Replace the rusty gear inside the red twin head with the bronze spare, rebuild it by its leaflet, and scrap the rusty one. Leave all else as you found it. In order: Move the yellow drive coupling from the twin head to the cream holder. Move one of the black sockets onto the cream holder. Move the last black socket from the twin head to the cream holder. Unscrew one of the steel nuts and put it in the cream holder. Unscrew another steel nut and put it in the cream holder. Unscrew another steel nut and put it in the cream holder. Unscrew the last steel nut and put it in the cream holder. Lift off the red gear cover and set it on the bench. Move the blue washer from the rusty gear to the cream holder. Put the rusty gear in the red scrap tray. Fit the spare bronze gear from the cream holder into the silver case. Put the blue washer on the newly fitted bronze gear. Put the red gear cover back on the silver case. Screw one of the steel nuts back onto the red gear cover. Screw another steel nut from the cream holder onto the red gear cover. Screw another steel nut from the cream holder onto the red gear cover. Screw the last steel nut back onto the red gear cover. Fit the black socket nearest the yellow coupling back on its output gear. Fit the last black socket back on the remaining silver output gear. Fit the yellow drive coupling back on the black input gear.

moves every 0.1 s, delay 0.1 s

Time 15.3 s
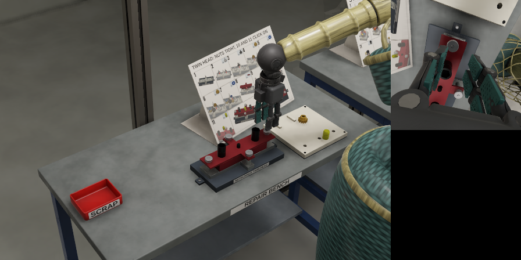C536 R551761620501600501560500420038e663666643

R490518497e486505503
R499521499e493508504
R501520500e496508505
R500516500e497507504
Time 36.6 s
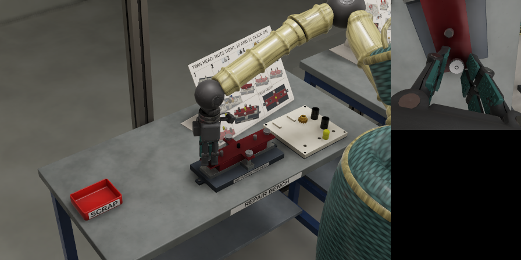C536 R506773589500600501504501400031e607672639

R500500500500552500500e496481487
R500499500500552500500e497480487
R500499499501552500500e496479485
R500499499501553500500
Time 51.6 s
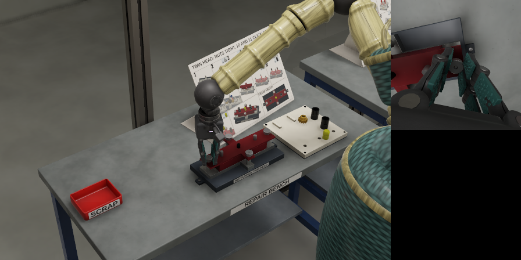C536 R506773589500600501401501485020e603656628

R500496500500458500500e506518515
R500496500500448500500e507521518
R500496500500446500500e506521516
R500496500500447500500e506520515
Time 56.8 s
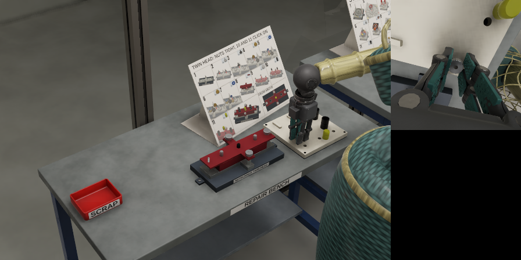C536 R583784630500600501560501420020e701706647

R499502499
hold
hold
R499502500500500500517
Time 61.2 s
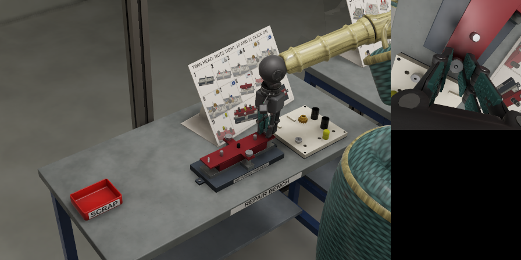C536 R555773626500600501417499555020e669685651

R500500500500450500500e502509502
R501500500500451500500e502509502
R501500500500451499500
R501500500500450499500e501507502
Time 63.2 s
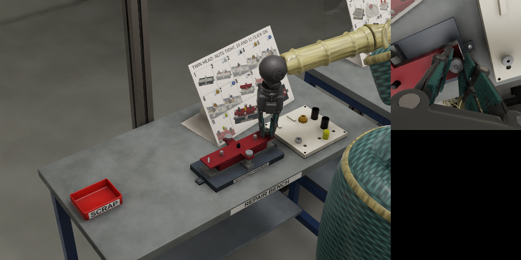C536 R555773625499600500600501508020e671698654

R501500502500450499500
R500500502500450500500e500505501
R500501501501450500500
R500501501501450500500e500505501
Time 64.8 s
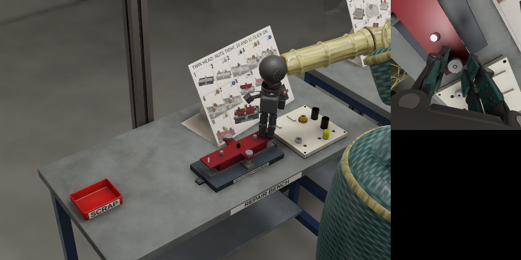C536 R555773626500600501528499596031e672702655

R499499500500549500500e499499500
R500499499500550500500
R500500499500550500500
R500500499501550500500e498495499
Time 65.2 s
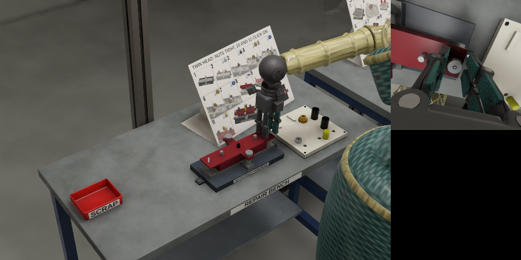C536 R555773626500600501586500551031e672700654

R499500499501550500500
R499500500500550501500e500497499
R500499500500550501500
R501500500500550500500e500497499
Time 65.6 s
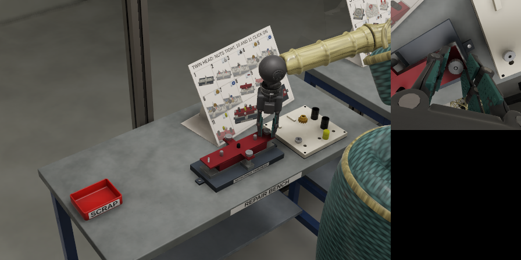C536 R555773626499600501597501477031e671698654

R500499499500550500500
R499500499500550500500e499496499
R499499500501550500500
R500500500500550500500e499496499
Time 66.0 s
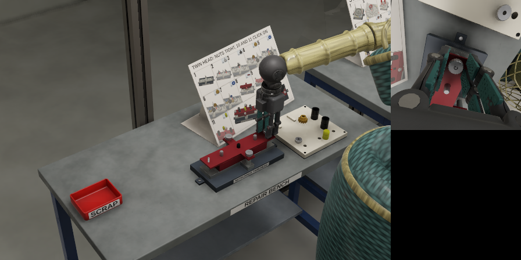C536 R555773626500600501555501416031e671696653

R500499499500550500500
R500500499500550500500e499496499
R499499499501550500500
R500500500500550500500e499496499
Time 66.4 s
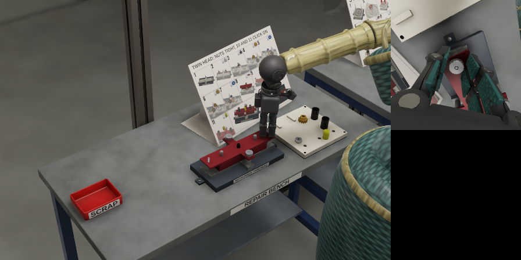C536 R555773626500600501482501402031e671694653

R500500500500550500500
R500500500500550500500e499496499
R499499499501550500500
R499499499501550500500e499495499
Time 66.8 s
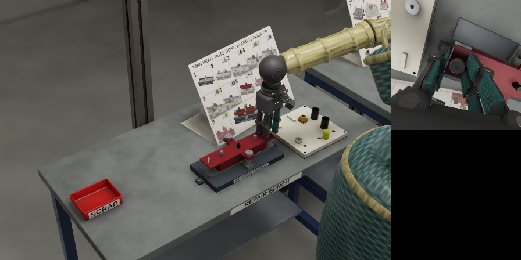C536 R555773626500600501419500441031e670691652

R500499499500550501500
R500500500500543501500
R500500500500525500500
Re500503501
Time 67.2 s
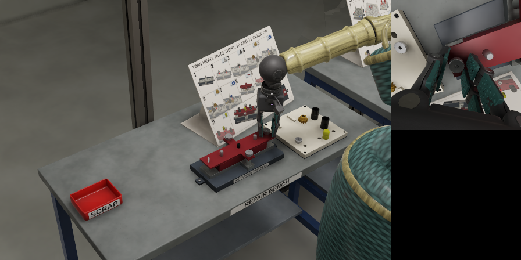C536 R555773626500600501400499504031e670688652

hold
hold
R500499500500500500469
hold
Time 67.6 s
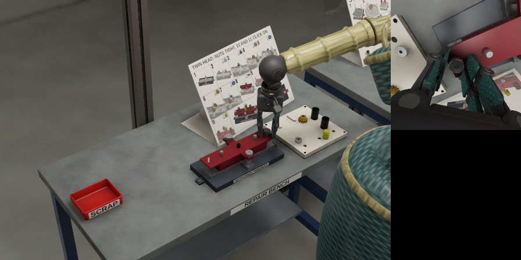C536 R555773626500600501400500507031e670689652

hold
hold
R500500500500493500500
R501500500500474500500
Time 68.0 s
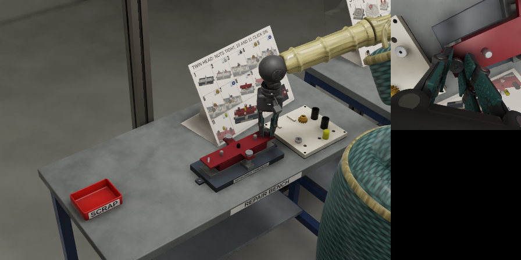C536 R555773626500600501400500506021e670689652

R501500500500458500500e502505501
R501500500500451500500
R501500500500449500500e502508502
R501500500500449500500
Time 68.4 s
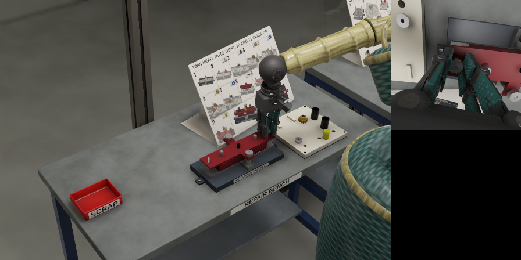C536 R555773626500600501416500446020e670690652

R501500501500449499500e502507502
R501500501500450499500
R501500501500450499500e501507502
R502500501500449499500
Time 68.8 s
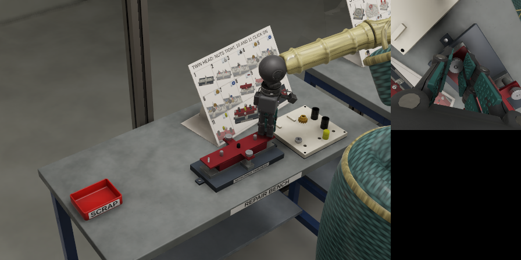C536 R555773625500600501476500403020e671693653

R502500501500449499500e503506502
R502500501500450499500
R502500501500449499500e500504501
R502500501500449499500
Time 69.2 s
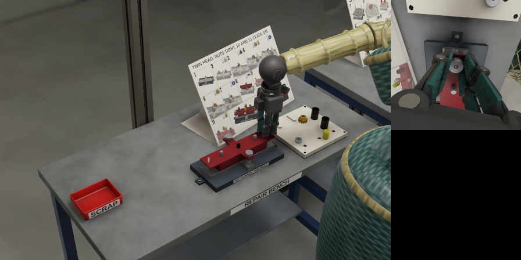C536 R555773625499600501550501413020e671695653

R501500502500450499500e501508502
R501500502500450499500
R501500502500449499500
R501500501500449499500e500504501
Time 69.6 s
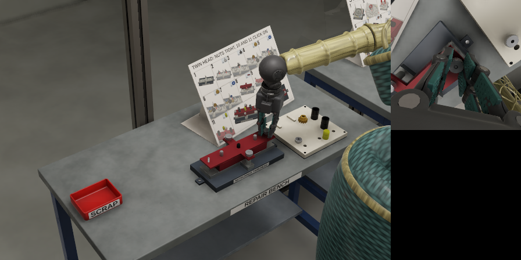C536 R555773625499600500596501471020e671698654

R501500501500450499500
R501500501500449499500e499505501
R501500501500449500500
R500500501500449500500e500506501
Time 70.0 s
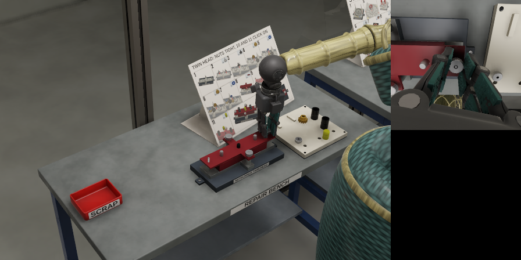C536 R555773625499600500589500545020e672699654

R500500501500449499500
R500500501500449500500e500505501
R500501501500453500500
R500501501500471500500
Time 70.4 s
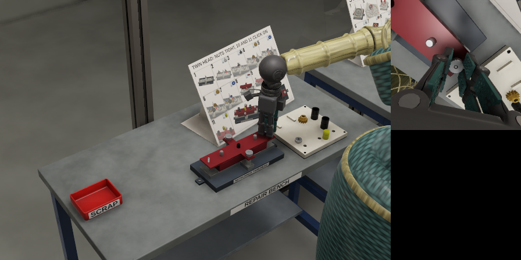C536 R555773625500600500534500594020e672701655

R500501501500490500500
hold
hold
R500501501500500500510
hold
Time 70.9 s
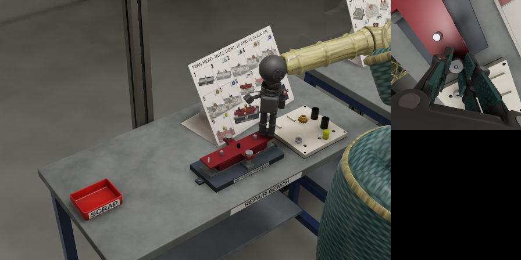C536 R555773625500600501517500599020e672701655

hold
hold
R500499499501511500500e499501500
R500499499501531500500
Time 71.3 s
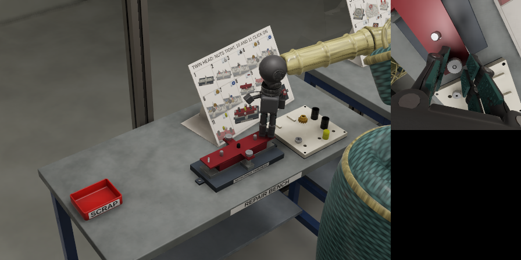C536 R555773626500600500517500599031e672702655

R500500499500545500500e499496499
R499499499500550500500e499498500
R499499500500550500500
R500500500500550500500e500496499
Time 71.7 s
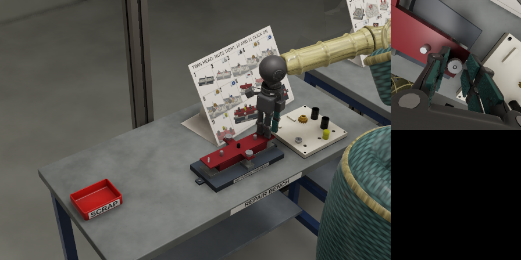C536 R555773626500600501570500572031e672701655

R500500499500550500500
R500500499501550500500e499495499
R499499500501550500500
R500500499500550500500e499496499
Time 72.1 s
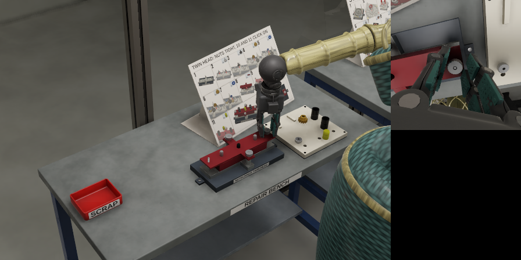C536 R555773626500600501600500504031e671698654

R500500499500550501500
R500500500501550500500e500498500
R500499500501550500500
R499500500500550500500e500495499
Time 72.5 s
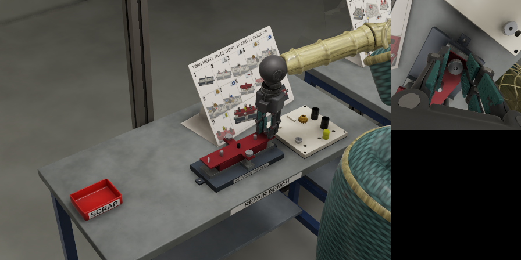C536 R555773626500600501575501434031e671697654

R500499499500550500500
R500499499500550500500e500496499
R500499499500550500500
R500500500500550500500e499495499
